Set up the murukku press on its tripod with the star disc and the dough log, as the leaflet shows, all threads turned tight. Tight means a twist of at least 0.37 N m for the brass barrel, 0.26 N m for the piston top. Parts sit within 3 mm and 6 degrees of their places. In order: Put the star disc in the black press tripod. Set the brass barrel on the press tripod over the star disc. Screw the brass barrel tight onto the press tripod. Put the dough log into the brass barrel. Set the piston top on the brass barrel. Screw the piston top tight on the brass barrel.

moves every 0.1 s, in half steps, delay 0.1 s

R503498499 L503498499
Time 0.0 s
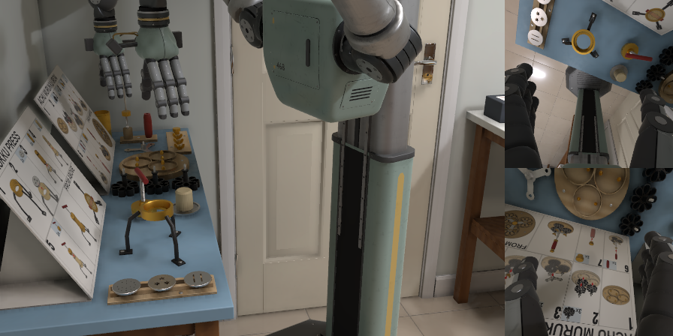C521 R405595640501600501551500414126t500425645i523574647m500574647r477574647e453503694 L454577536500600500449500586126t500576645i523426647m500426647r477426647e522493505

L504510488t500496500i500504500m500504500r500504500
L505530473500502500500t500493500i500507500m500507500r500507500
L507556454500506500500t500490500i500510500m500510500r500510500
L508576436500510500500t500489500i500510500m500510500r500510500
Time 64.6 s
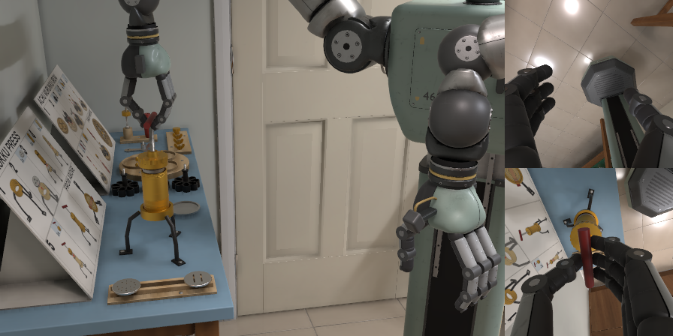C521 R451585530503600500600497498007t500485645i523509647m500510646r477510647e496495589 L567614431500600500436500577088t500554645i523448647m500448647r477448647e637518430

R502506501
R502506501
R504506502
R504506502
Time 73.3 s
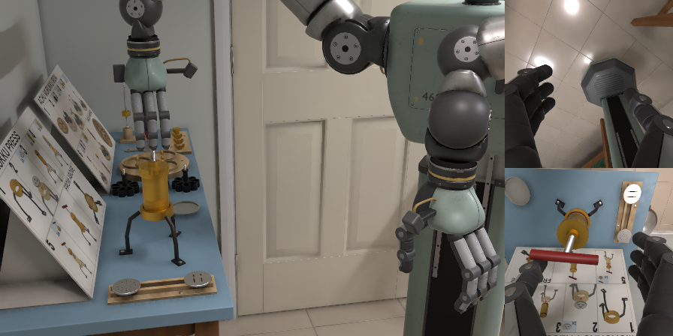C521 R450590523500600499528499404105t500437646i523560647m500560646r477560647e492498587 L566614430500600500436500577088t500554645i523448647m500448647r477448647e637518430

R511494508t500490497
R496478503
R481462501
R481452519t500501500
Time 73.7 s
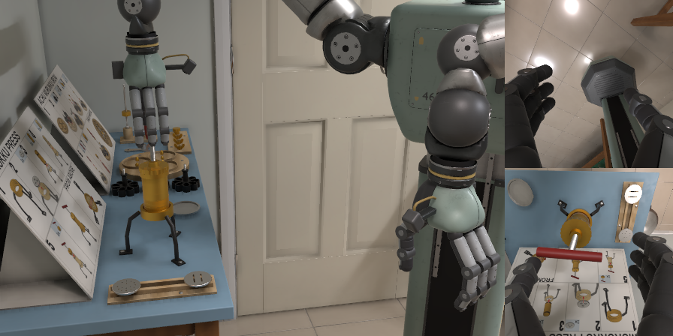C521 R449587524500600500527500404114t500429643i523560647m500560646r477560647e492497586 L567614431500600500436500577088t500554645i523448647m500448647r477448647e637518430

R490452547t500507502
R500468575t500509502
R507484592t500508502
R511492597t500506501
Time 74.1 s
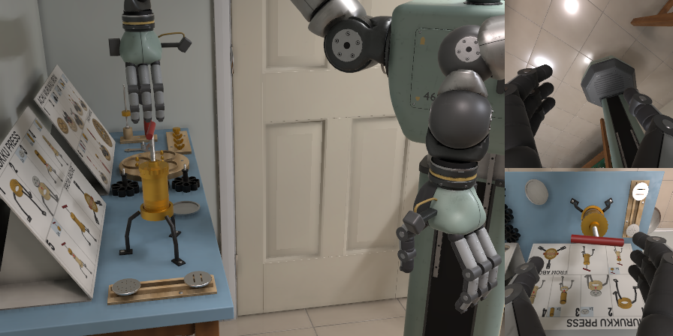C521 R447579536500600500526500403108t500434644i523560647m500560646r477560647e497494591 L567614431500600500436500577088t500554645i523448647m500448647r477448647e637518430

R511494597e537498554
R512494595t500502500
R511494593
R510494594
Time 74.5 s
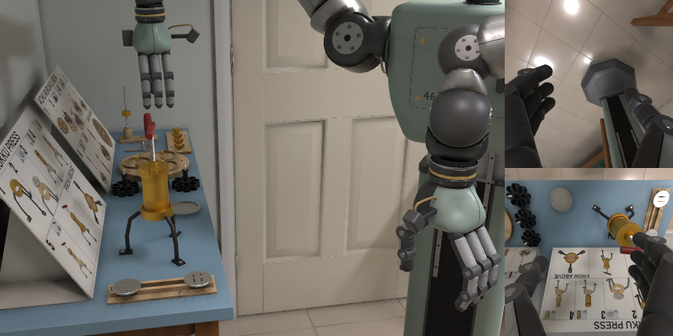C521 R449578557500600499526499403104t500438645i523560647m500560646r477560647e505495605 L567614431500600500436500577088t500554645i523448647m500448647r477448647e637518430

R509494592
R509494580
R508496561
R505496532
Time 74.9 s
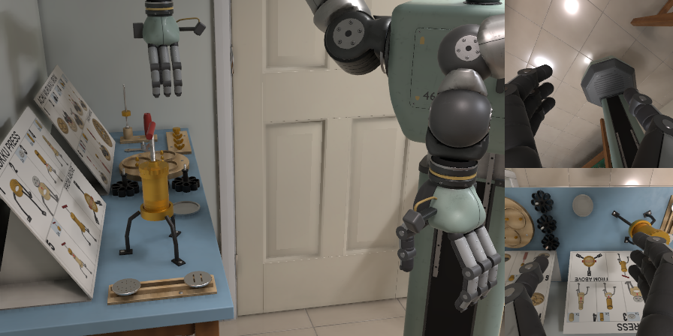C521 R451577575500600499526499403104t500439645i523560647m500560646r477560647e515495614 L567614431500600500436500577088t500554645i523448647m500448647r477448647e637518430

hold
hold
hold
hold
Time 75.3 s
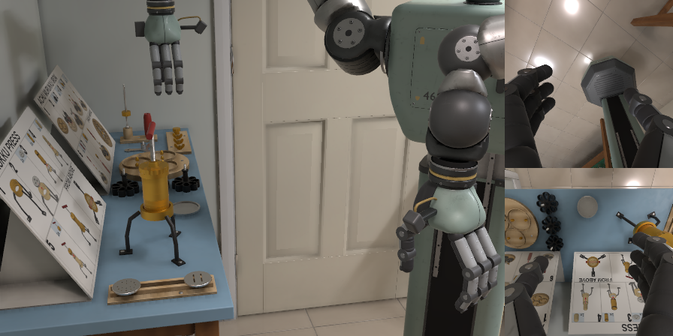C521 R451577577500600500526500403104t500439645i523560647m500560646r477560647e516495615 L567614431500600500436500577088t500554645i523448647m500448647r477448647e637518430

hold
hold
R504498500
hold
hold
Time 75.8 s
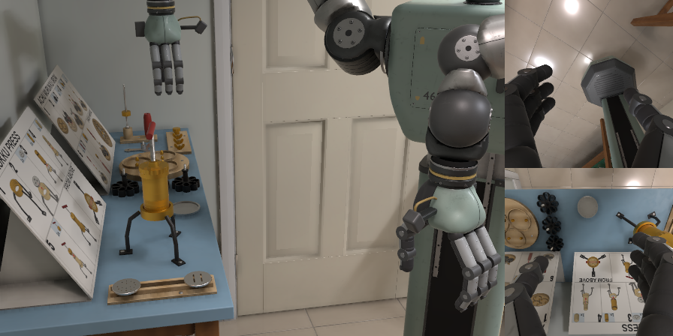C521 R451577577500600500526500403104t500439645i523560647m500560646r477560647e516495615 L567614431500600500436500577088t500554645i523448647m500448647r477448647e637518430

hold
hold
hold
hold
